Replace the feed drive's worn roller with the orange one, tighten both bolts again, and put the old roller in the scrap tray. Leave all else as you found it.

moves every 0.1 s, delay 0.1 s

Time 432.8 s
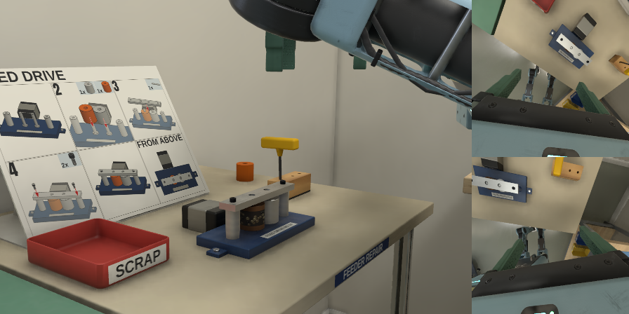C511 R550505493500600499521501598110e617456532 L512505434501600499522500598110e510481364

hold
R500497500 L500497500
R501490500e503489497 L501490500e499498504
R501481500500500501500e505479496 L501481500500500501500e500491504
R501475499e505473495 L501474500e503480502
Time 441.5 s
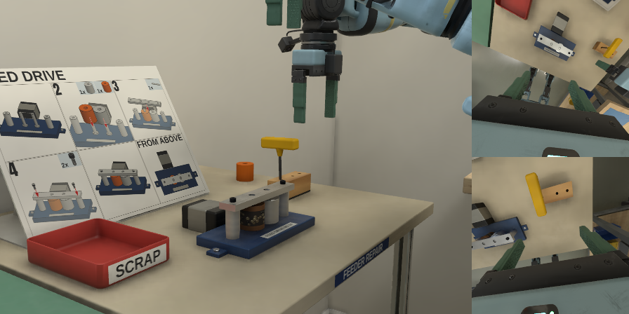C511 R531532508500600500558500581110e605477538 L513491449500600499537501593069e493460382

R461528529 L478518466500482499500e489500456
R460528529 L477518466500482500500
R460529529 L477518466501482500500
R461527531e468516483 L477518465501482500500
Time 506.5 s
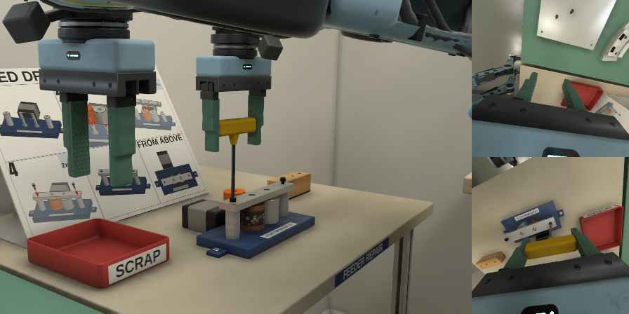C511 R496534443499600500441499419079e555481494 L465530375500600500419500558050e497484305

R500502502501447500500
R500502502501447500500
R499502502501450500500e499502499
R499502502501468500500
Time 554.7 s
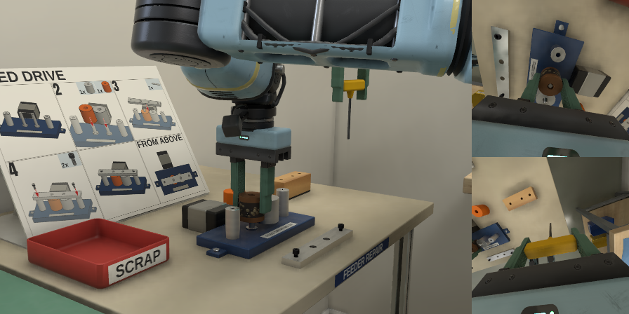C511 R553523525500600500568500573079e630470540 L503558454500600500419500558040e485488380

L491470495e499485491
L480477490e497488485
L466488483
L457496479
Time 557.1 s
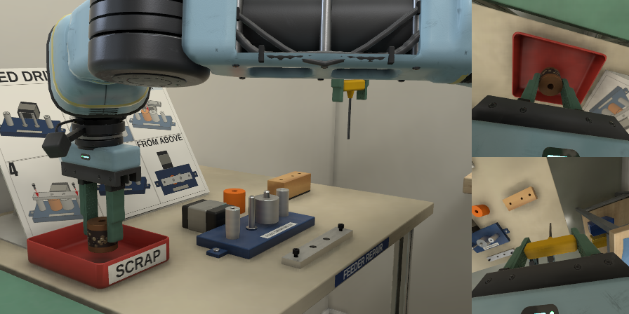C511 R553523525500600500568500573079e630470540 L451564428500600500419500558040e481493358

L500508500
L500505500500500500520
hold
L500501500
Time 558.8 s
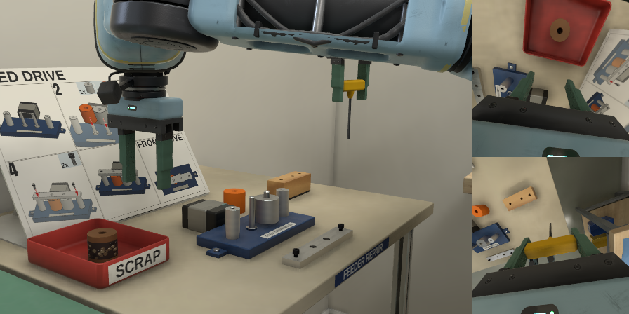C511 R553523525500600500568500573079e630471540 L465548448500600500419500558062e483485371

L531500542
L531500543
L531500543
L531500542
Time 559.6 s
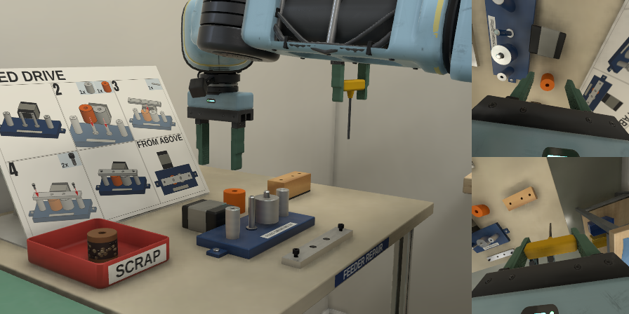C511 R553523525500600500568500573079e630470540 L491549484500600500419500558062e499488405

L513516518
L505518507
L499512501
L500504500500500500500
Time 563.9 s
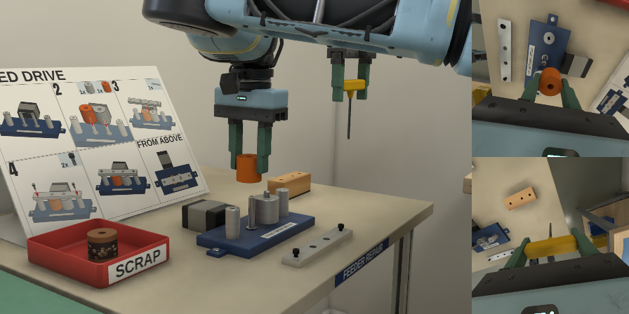C511 R553523525500600500568500573079e630471540 L503546459500600500419499558039e487482383

L502506494
hold
L500501500
hold
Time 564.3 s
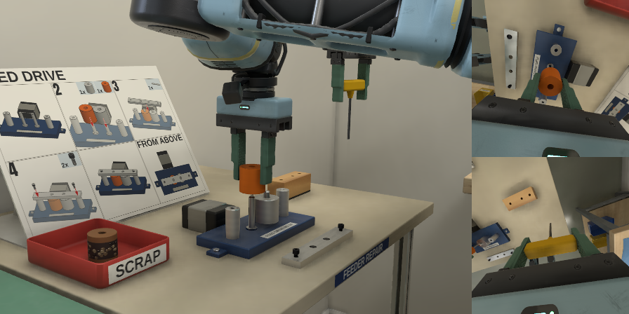C511 R553523525500600500568500573079e630471540 L503549454500600500418500558039e486483380

hold
hold
L500501500
L501502500
L501504500
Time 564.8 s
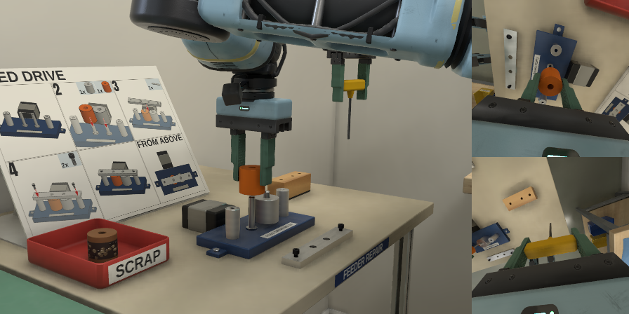C511 R553523525500600500568500573079e630471540 L503549454500600500418500558039e485483380

L500505500
L500506500
L500505500
L500504500
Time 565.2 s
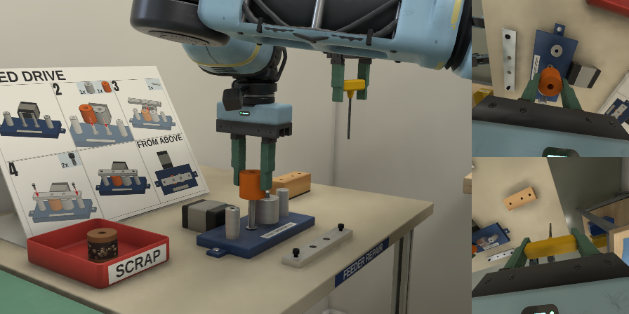C511 R553523525500600500568500573079e630471540 L503551454500600500418500558039e485484380

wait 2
L500499500
L500495500
L501494501
L501497501
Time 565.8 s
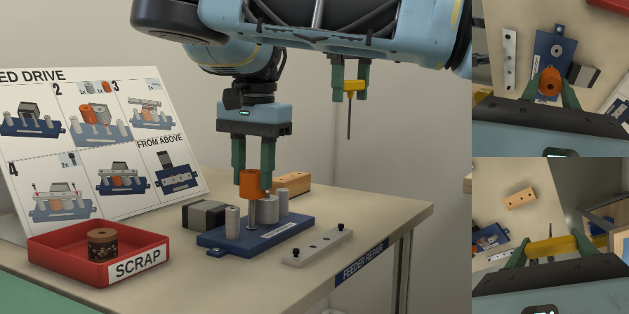C511 R553523525500600500568500573079e630471540 L503550454500600500418500558039e485484380

L501502501
L500504500
L500505500
L500505500
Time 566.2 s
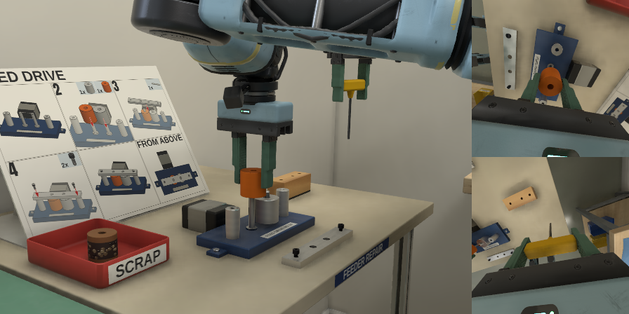C511 R553523525500600500568500573079e630471540 L504551455500600500418500558039e486484380

L500505500
hold
hold
L500500500
L500497500
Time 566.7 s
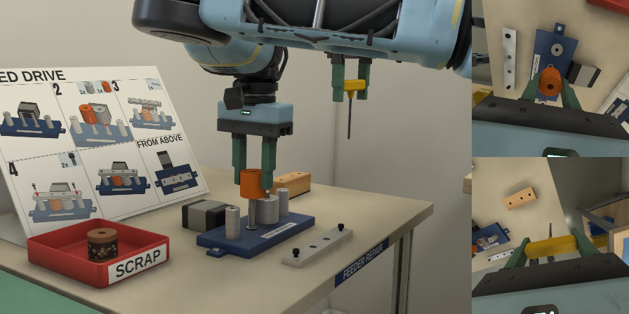C511 R553523525500600500568500573079e630471540 L504551455500600500418500558039e486484380

L499496499
L498497498
L499501498
L500504500
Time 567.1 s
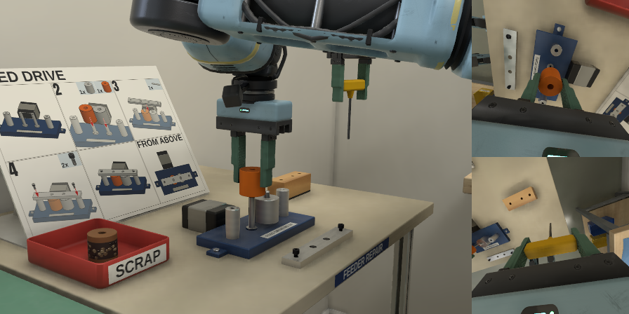C511 R553523525500600500568500573079e630471540 L503550454500600500418500558039e485483380

L500505500
L500505500
hold
hold
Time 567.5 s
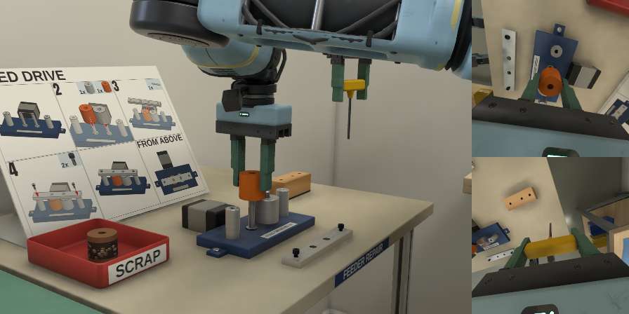C511 R553523525500600500568500573079e630471540 L503552454500600500418500558039e485484380

L500500500
hold
L500501500
L500508500e501500502
L500515500
L500518500
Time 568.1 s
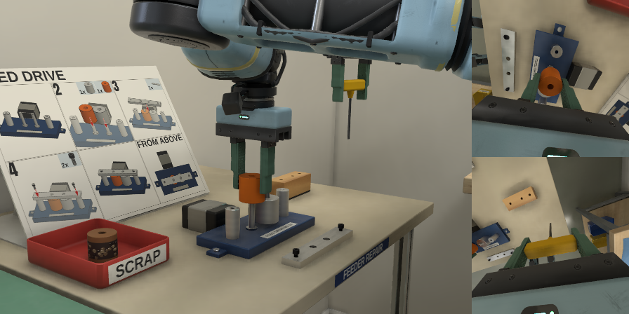C511 R553523525500600500568500573079e630470540 L503553454500600500418500558039e485485380

L500519500
L500516500
L500514500
L500510500
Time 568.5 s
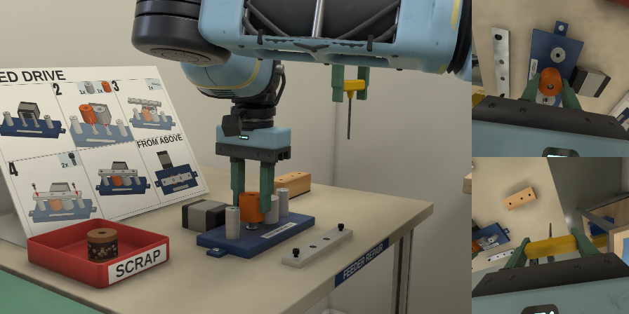C511 R553523525500600500568500573079e630470540 L503561454500600500418500558039e485488381

L500506500
L500503500
hold
hold
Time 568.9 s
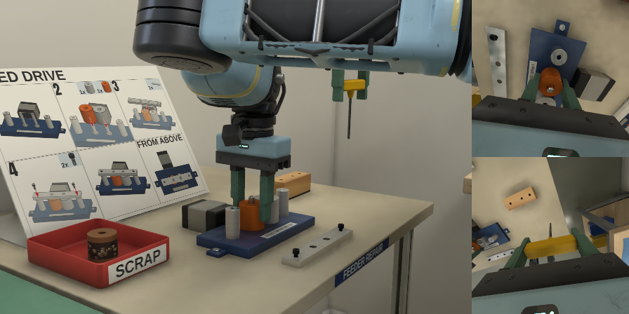C511 R553523525500600500568500573079e630470540 L503563454500600500419500558039e485490381

L500502500500500500518
hold
hold
L500500500
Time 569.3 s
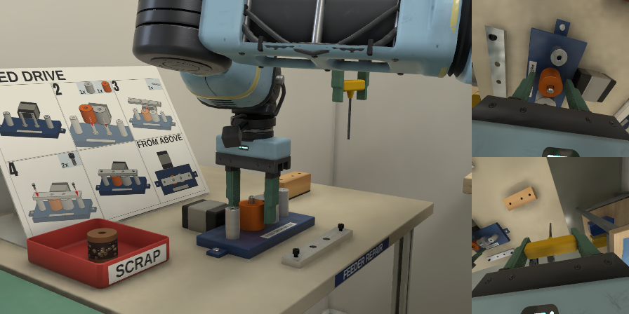C511 R553523525500600500568500573079e630470540 L503564454500600500419500558057e485490381

hold
hold
L500488500
L501475499500500500492
L507465497
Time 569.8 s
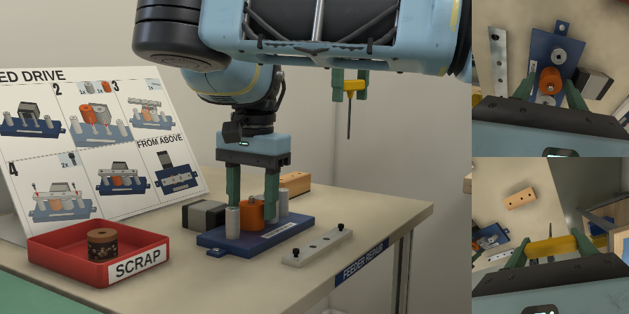C511 R553523525500600500568500573079e630470540 L503561454500600500418500558056e485489381

L516464493
L529475487
L540490482e500489496
L544500480e501492500
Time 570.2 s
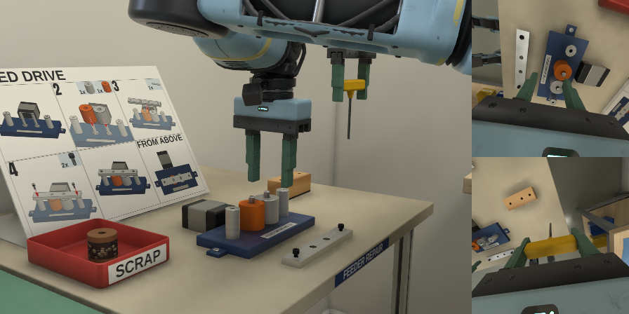C511 R553523525500600500568500573079e630470540 L512549450500600500419500558049e485482379

L542506481e502496504
L531516486
L519526491
L509527496
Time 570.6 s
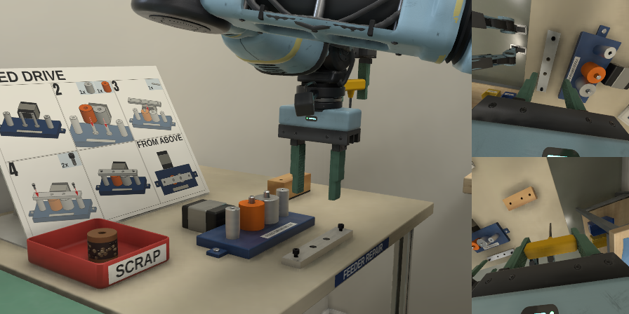C511 R553523525500600500568500573079e630470540 L528553443499600500418500558049e486481380

L502521499
L500511500
hold
hold
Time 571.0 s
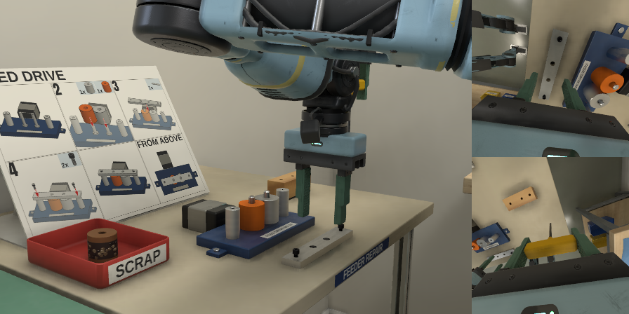C511 R553523525500600500568500573079e630470540 L529560443500600500418500558049e486486381

L500508500
L500517500
L500521500
L500520500
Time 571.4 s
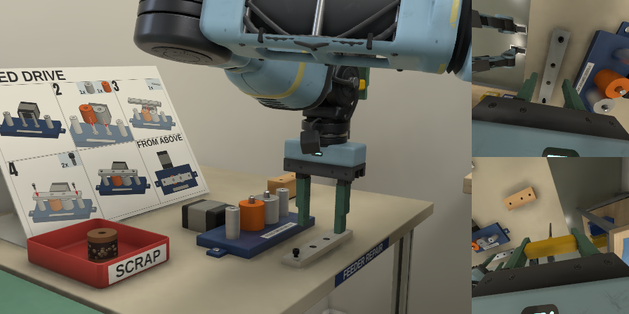C511 R553523525500600500568500573079e630470540 L529565443500600500418500558049e486488382

L500518500
L500514500
L500507500
hold
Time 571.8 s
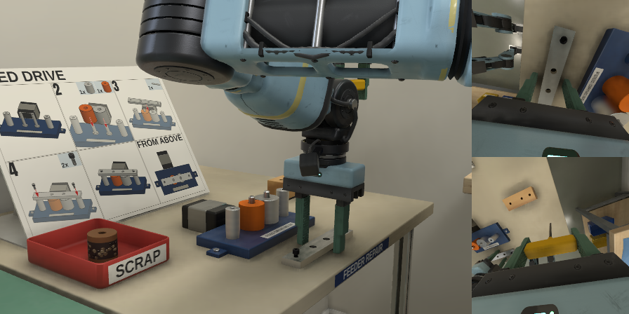C511 R553523525500600500568500573079e630470540 L529572443500600500419500558049e486493383

hold
L500500500500500500460
L500500500500500500460
L500500500500500500460
L500500500500500500466
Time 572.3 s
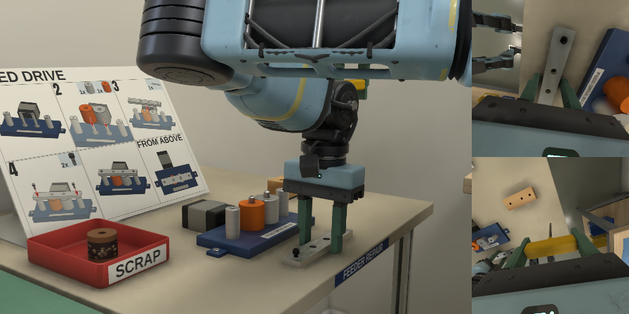C511 R553523525500600500568500573079e630470540 L529572443500600500419500558034e486493383

hold
hold
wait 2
L500487500
L500473500e499481496
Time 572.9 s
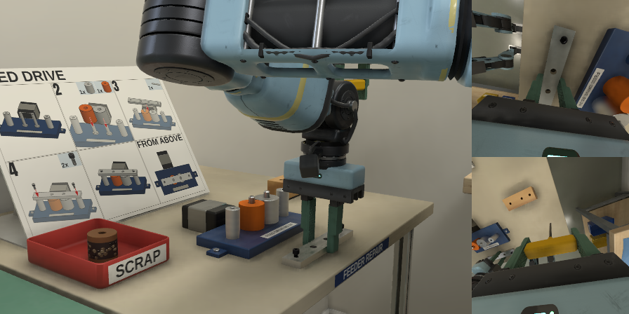C511 R553523525500600500568500573079e630470540 L529572442500600500419500558029e486493383

L499460500e500474495
L497455502e501473495
L487459510
L475468518
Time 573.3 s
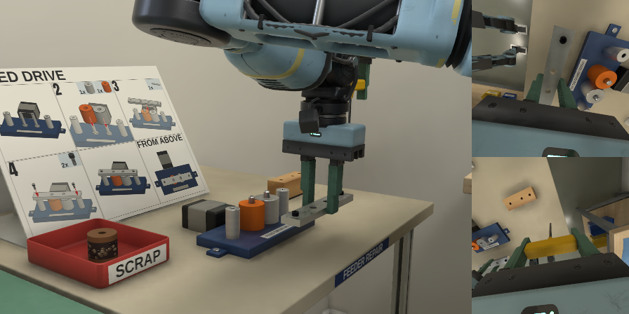C511 R553523525500600500568500573079e630470540 L528555443500600500419500558029e486484381

L466481524
L462492527
L465499525
L471502521
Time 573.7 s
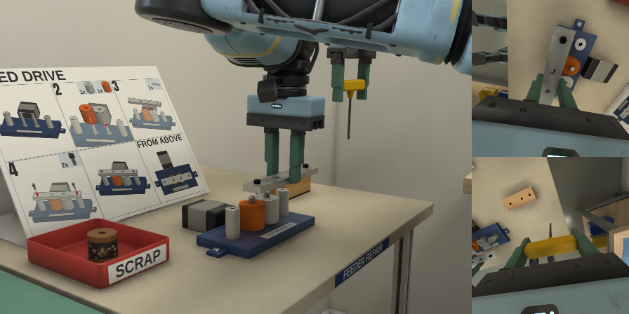C511 R553523525500600500568500573079e630470540 L513548454500600499418501558029e486481382

L482508513
L491512506
L497509502
hold
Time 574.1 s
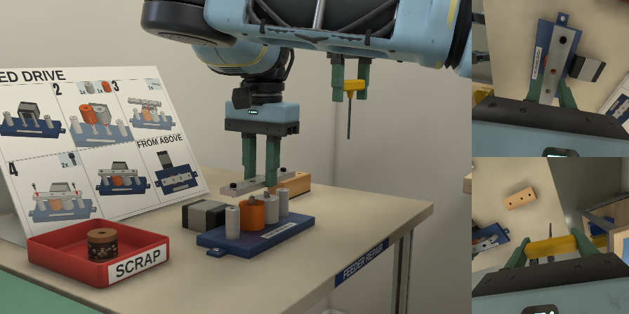C511 R553523525500600500568500573079e630470540 L506551458500600500418500558029e487484384

hold
hold
L501503500
L501505500
L501506500
